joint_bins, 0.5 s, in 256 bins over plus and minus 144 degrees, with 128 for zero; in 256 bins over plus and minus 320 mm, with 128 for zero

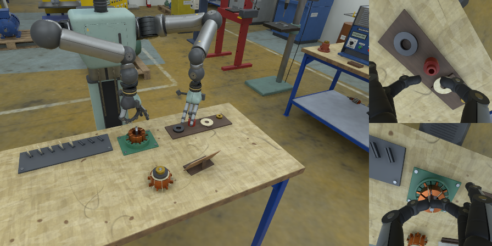R joints 106 7 -110 102 -70 12 72, 461 13 107, 1 -3 -100, -38 92 -3, 0, tips 0 -10 128, 23 78 145, 0 5 130, -23 79 145. L joints 114 57 -129 113 -67 4 98, 473 335 75, 1 0 -100, -71 71 -1, 34, tips 0 27 129, 23 -103 129, 0 -25 131, -23 -103 129. Torso joints 748. Base. Camera 1402 -196 771, -73 38 -57, 43 90 5

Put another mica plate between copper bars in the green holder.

128 127 128 127 128 128 128 0 128 128 128 128 128 128 128 128 128 128 127 128 128 128 128 128 128 128 128 68 128 128 128 128 128 128 128 128 128 128 128 128 128 128 128 128
